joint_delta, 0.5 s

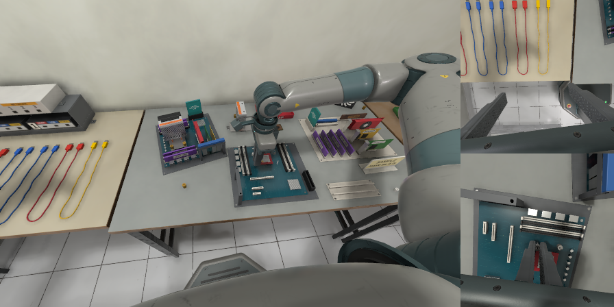R joints 90 44 -100 127 -96 82 -1, 475 -185 46, 0 0 -100, 100 -10 0, 10. L joints -2 116 14 114 -62 89 -151, 426 492 306, 0 0 -100, 3 -100 0, 128. Torso joints 626. Base. Head -12 52. Camera 128 -14 564, 60 -12 -79, -20 -98 0

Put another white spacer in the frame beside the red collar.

R494500498499493497500490 B500500500
